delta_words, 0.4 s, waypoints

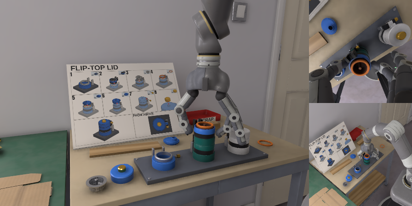R 141 208 569, 0 100 0, 95 0 -32, 61, tips 0 -45 172, 30 94 176, 0 39 172, -30 95 176. Base. Camera 303, 0 22 97, 100 0 0

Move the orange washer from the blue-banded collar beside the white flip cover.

R up 5 open 2t500501499i500528483m500503500r500526483 B500500500
